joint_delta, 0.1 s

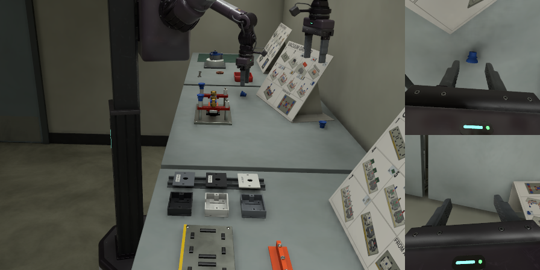R joints 143 48 -138 93 -84 32 -61, 494 -349 1155, 0 0 -100, -7 100 0, 79. L joints 102 49 -121 100 -67 4 -79, 479 263 925, 0 0 -100, -62 -78 0, 48. Torso joints 784. Base. Camera -188 -1571 1390, 23 91 -36, 97 -24 2

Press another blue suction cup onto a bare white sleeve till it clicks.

B500500500
